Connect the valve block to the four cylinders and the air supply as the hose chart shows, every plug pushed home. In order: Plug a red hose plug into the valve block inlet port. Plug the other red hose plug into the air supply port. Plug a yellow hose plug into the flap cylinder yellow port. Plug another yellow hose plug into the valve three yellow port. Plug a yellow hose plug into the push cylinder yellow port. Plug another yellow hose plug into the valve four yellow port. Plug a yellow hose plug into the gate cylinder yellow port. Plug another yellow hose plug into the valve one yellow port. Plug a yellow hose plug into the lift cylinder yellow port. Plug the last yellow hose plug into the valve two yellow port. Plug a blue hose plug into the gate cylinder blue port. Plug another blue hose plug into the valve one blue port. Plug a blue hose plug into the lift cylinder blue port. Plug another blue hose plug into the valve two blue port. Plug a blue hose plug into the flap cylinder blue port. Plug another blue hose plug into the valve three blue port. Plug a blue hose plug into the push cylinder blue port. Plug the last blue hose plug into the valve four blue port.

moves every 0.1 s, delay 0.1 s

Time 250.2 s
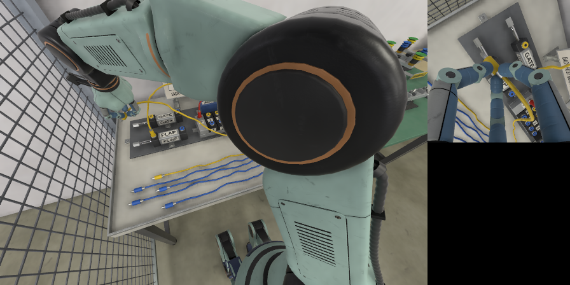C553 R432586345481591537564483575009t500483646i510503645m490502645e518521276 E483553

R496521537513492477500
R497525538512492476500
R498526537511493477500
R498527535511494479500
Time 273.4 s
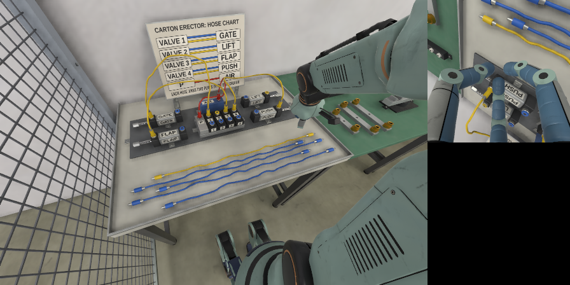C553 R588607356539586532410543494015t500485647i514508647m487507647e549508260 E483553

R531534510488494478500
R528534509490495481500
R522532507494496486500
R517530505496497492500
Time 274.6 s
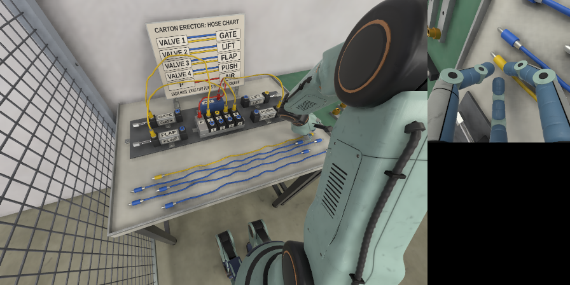C553 R607631362566571522432570477015t500485647i514508647m487507647e553520291 E483553

R502507501501501497500
R501507500
R501507500
R500506500
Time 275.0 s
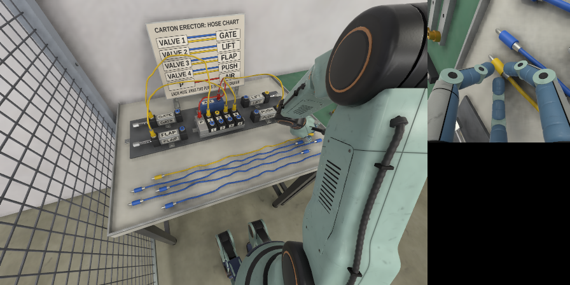C553 R608634362569568522435573479015t500485647i514508647m487507647e553523294 E483553

R500505500
R500503500
R500502500
Rm500501500
Rm500502500
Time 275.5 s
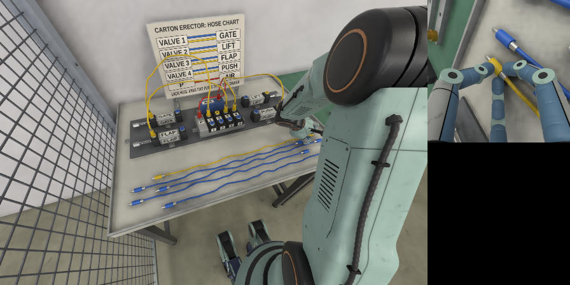C553 R608635362569568522435573479014t500485647i513506646m487506646e554523296 E483553

Rt500498500i490496498m509496498
Ri485493493m516493492
Ri487494494
Ri489497494m512496493
Ri489500495m511499494
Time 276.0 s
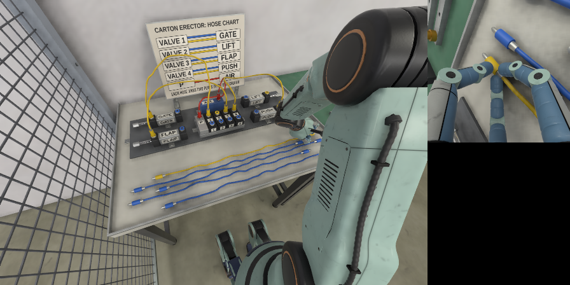C553 R608636362569568522435573479009t500483647i510502645m490502645e554524296 E483553

Rm511499495
Ri490500496
hold
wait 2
R500495500
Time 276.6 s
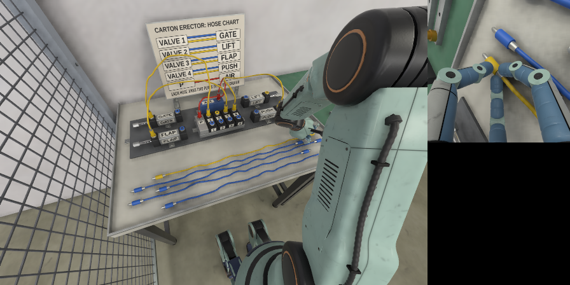C553 R608636362569568522435573479009t500483647i510503645m490502645e554524296 E483553

R500489500
R499481503501501502500
R497475506502501506500
R494468512504503512500
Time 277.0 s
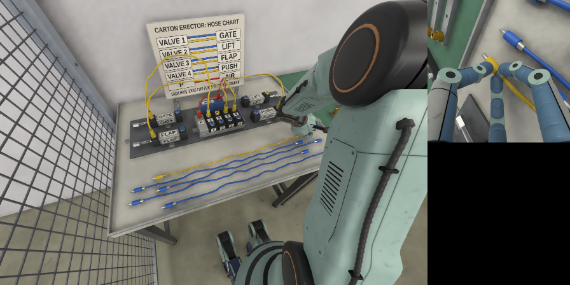C553 R608630363568570522433571480009t500483647i510503645m490502645e553521293 E483553

R492462518505504517500
R490459524507504522500
R489458526508505524500
R488457527507505526500
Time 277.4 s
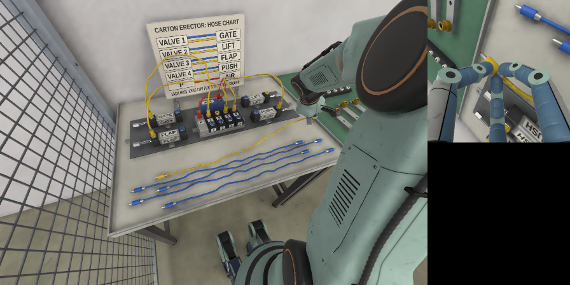C553 R603614371548584526415552490009t500483647i510503645m490503645e554516284 E483553

R487458528506506527500
R487458528505506527500
R487459528504506527500
R486465529502506527500
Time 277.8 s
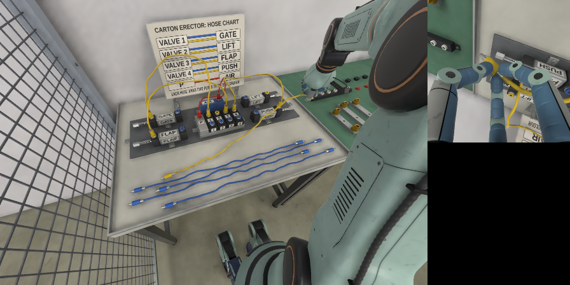C553 R597595383515594531401516502009t500483647i510503645m490503645e557516283 E483553

R486475531500507527500
R485491534499507528500
R483506537498507528500
R482518539496506527500
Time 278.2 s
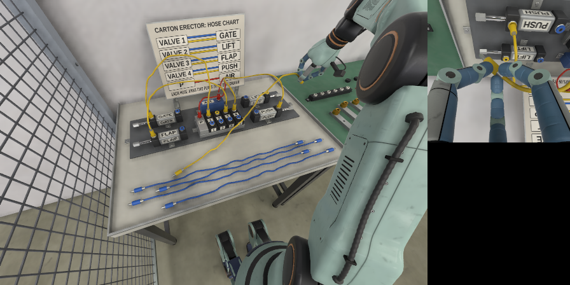C553 R589586397481593531404477512009t500483647i510503645m490503645e566524296 E483553

R481525541494506527500
R481528540494506526500
R481529537495505525500
R483528529496504520500
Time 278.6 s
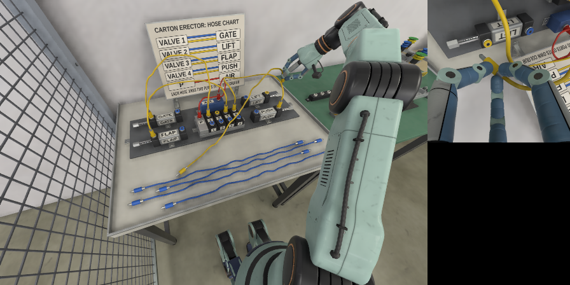C553 R579595415450582527420444523009t500483647i510503645m490503645e577547315 E483553

R486528521497503514500
R489523512498502508500
R493517506
R497509502
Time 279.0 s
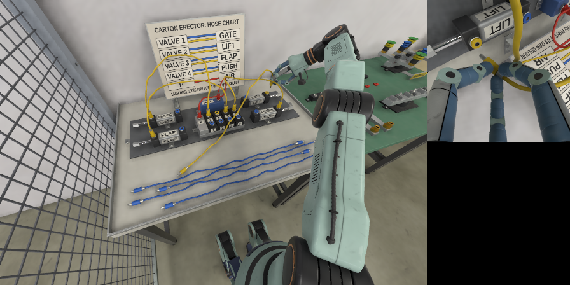C553 R573605422437574526432432528009t500483647i510503645m490503645e582568325 E483553

R499504501500500501500
hold
hold
hold
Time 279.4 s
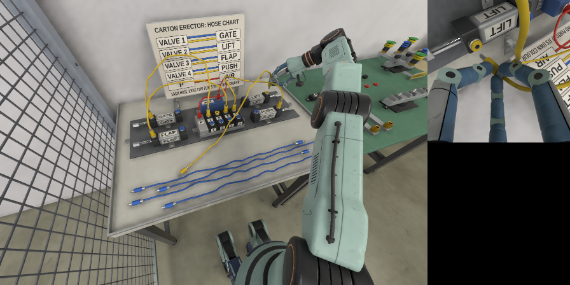C553 R573607423437573526433432528009t500483647i510503645m490503645e582570326 E483553

R500501499500501501500
R501504499500502504500
R502505499500502506500
R502506499500502506500
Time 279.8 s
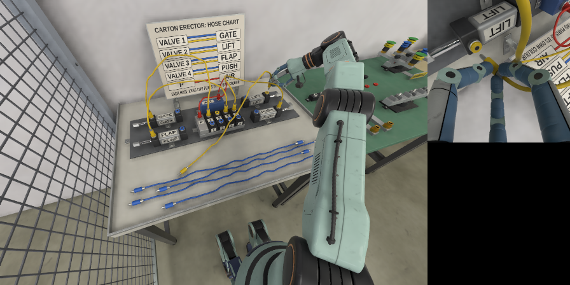C553 R573608423434570527436429529009t500483647i510503645m490503645e582568325 E483553

R501506499500502506500
R500506499500502505500
R500507499500501503500
R500506500
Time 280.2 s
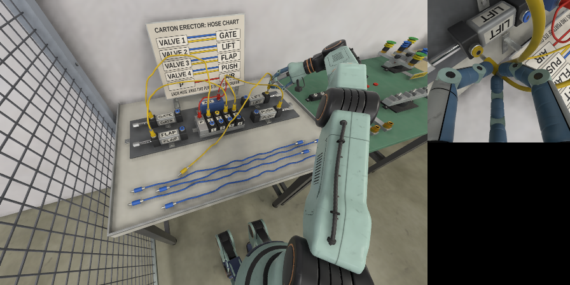C553 R573610422430565529442424531009t500483647i510503645m490503645e583567324 E483553

R500505500
R501505500
R501505500
R501505500
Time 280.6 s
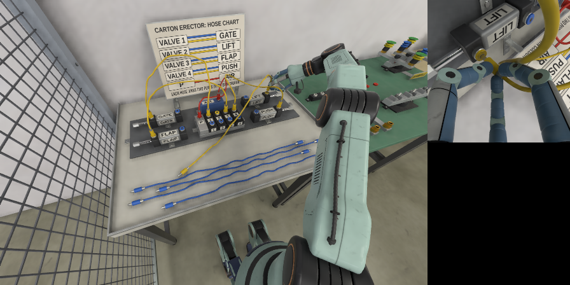C553 R573612422429565529443424530009t500483647i510503645m490503645e583567324 E483553

R501506500
R501507500
R501507500
R500507500
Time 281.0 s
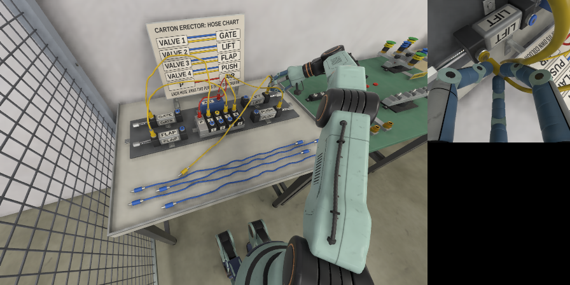C553 R574614422429565529443424530010t500483647i510505646m491505646e584567324 E483553

hold
hold
R500503500
hold
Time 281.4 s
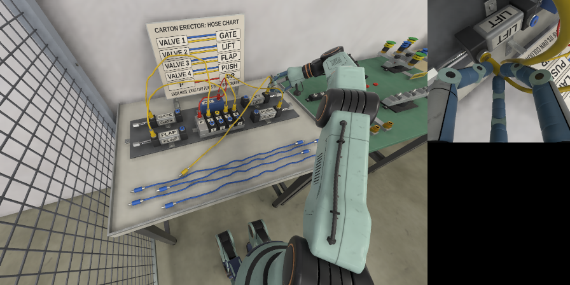C553 R574614422429565529443424530010t500483647i510505646m491505646e584567324 E483553

hold
R500505500
R500509501
R500512501
R501515500
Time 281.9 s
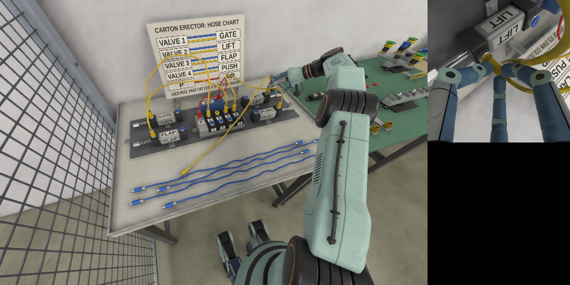C553 R574615422429564529443424530012t500483647i511507646m491507646e584568325 E483553

R502516500i489494494m510492494
R502517500i489493495m510491494
R501515501
hold
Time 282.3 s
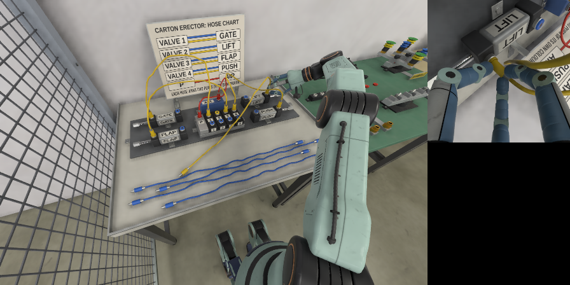C553 R575618422429564530443423529017t500483647i510512647m491513646e584568325 E483553

R499513501
hold
hold
R498508502
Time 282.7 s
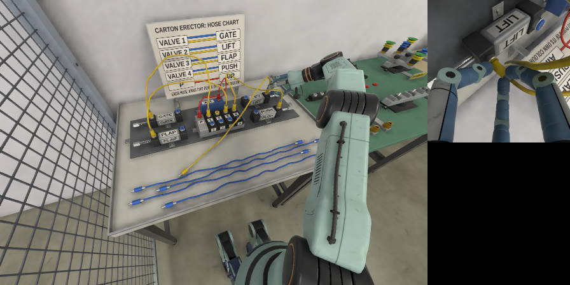C553 R575618422429564530443423529018t500483647i510513647m491514646e584568325 E483553

R496501503
R495494503
R496489502
R497489501i489497495m510495494
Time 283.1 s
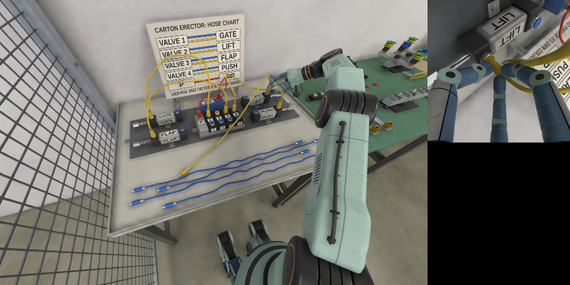C553 R574616422429564529443424530010t500483647i510505646m491505646e584568324 E483553

Ri491502497m509501496
R499497500i494505499
Ri494505499m509502497
Rm508501497
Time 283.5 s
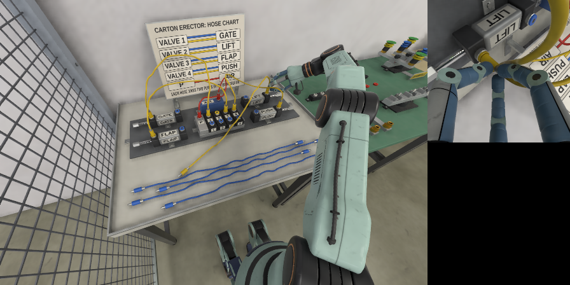C553 R573613422430565529443424531006t500483647i508502645m493503644e583567324 E483553

hold
Rt500502500i506506501m493505502
R501498500i507507502m491506503
R504496499i508507502m490506503
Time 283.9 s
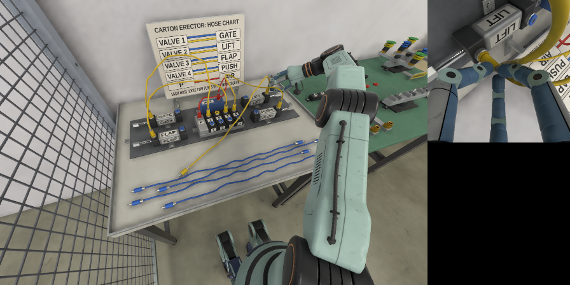C553 R574613422430565529443424530011t500484647i511506646m489506646e583568324 E483553

R509495496i506505501m496502501
R513492494i501500500m500499500
R517486491m502499500
R520479488i498498500
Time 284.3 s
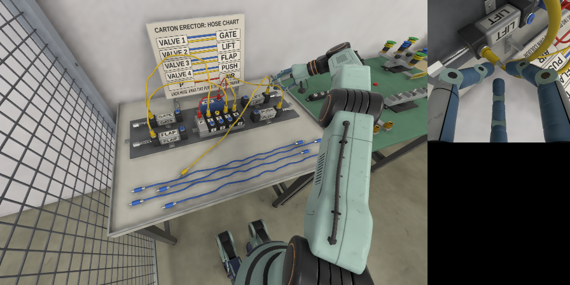C553 R578610420430565529443424531017t500485647i515510647m485508647e585567324 E483553

R519469484
R516460480i499499500
R510459472497501500500
R504464465493503501500
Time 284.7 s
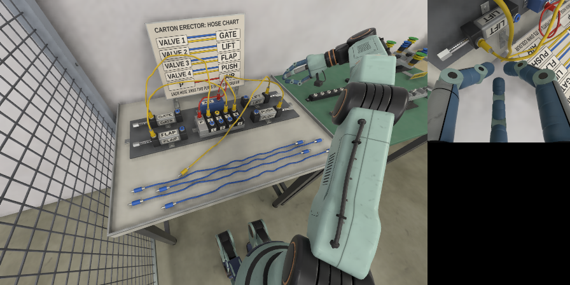C553 R585596413430565529443424531015t500485647i514508647m487508647e588560319 E483553

R499475455487505502500
R496487448482507502500
R495494442479508502500
R493498439478509502500
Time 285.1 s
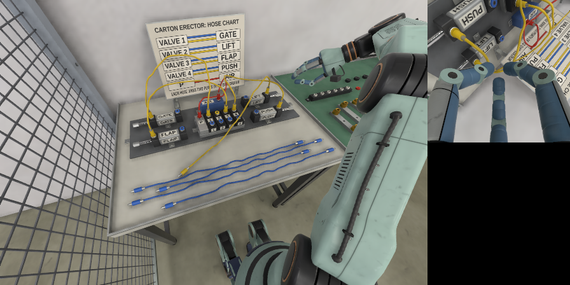C553 R585586393430568522449431551015t500485647i514508647m487508647e583540307 E483553

R492500440477509502500
R491501440477509502500
R488502441476509501500
R483502442477509500500
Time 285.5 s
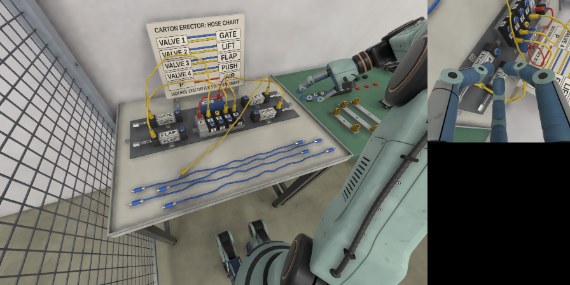C553 R581586366430571510461450577015t500485647i514508647m487508647e575525293 E483553

R478503445477509499500
R472504447477510499500
R466506452477510498500
R460507457477509497500
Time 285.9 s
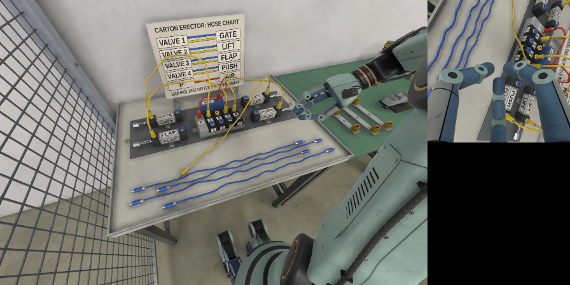C553 R571588342431573497474479594015t500485647i514508647m487508647e565515280 E483553

R454509463477509496500
R450510469478510495500
R446511476478511495500
R443511481478511495500
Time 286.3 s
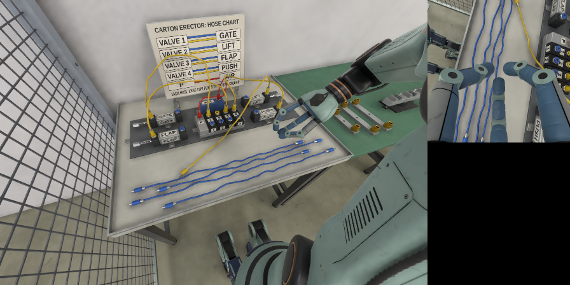C553 R551591326435574483489512599015t500485647i514508647m487508647e554510268 E483553

R443512487479510494500
R441513490480510493500
R441515493480511492500
R441517495480511492500
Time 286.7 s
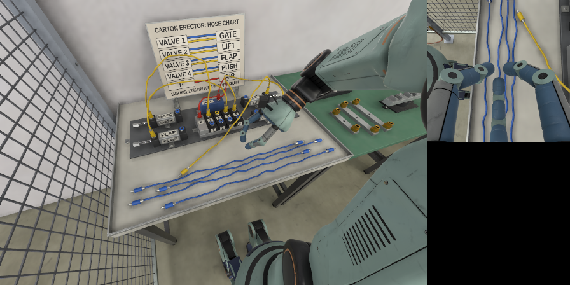C553 R526597320439573470506542591015t500485647i514508647m487508647e549509263 E483553

R441520498480511492500
R443523501481511491500
R445528506481511490500
R448531511482511489500
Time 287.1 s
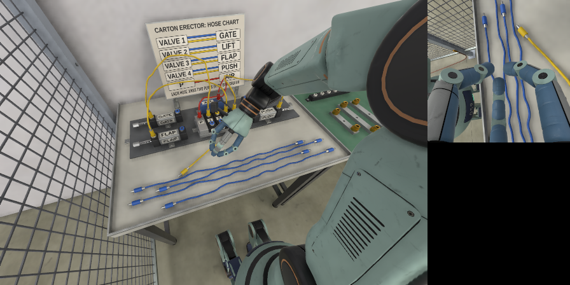C553 R501606319444571458527564572015t500485647i513508647m487508647e547511272 E483553

R454534513484510490500
R460535511487508492500
R470534506491506494500
R480531501495504497500
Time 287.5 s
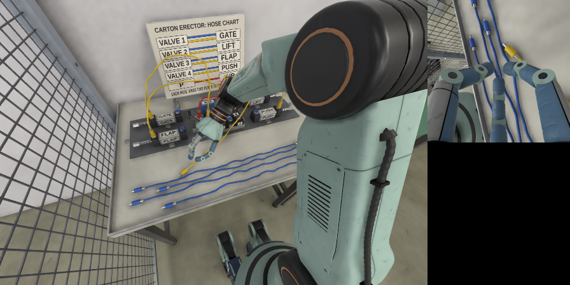C553 R483620322449569448545573552015t500485647i513508647m487508647e538521289 E483553

R489525498498502499500
R494518497
R497510498
hold
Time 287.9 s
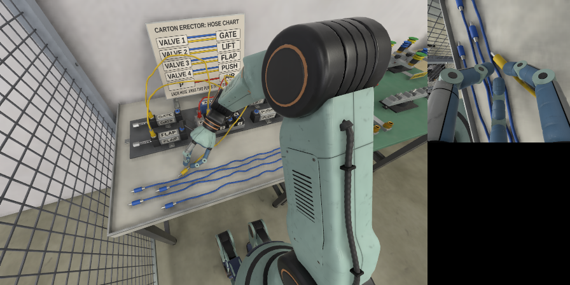C553 R479630322449568447548573548015t500485647i513508647m487508647e534526296 E483553

hold
hold
R497502497
R494504494500498500500
R495505496
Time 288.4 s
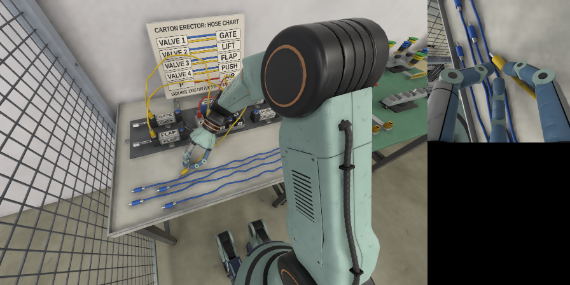C553 R478631321449568448548573548015t500485647i513508647m487508647e533527296 E483553

R497506499
R497505502
R496504503
R497504503
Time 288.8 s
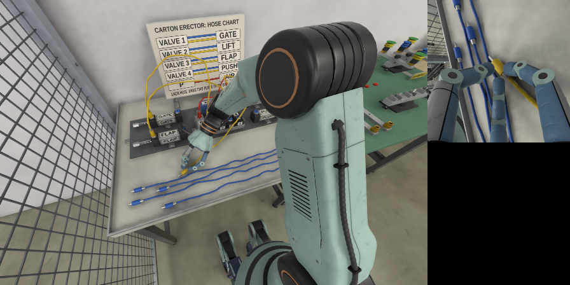C553 R476633320450568446547573549015t500485647i513508647m487508647e532528297 E483553

R499504502
R500504499
R500504497
hold
